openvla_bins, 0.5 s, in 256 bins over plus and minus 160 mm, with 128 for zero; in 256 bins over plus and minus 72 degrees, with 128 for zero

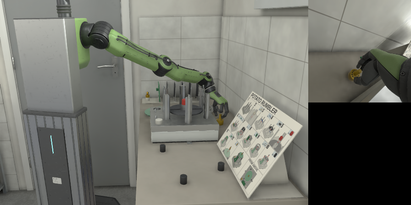R 371 70 1581, 1 95 30, 72 19 -66, 29, tips 15 25 124, 24 69 126, 6 69 125, -10 40 66. Base. Camera 1360, -2 -95 -30

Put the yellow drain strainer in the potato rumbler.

128 129 128 128 128 128 47 128 133 128 128 123 128 128 125 128 128 128 128 128 128 128
